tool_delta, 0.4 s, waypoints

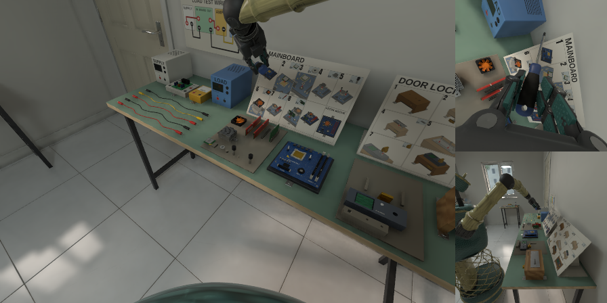R 111 259 753, 35 76 54, 83 -52 20, 32. Camera 1342, 0 68 73, 100 0 0

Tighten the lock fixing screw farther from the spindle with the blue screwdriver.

R431593496497507424468
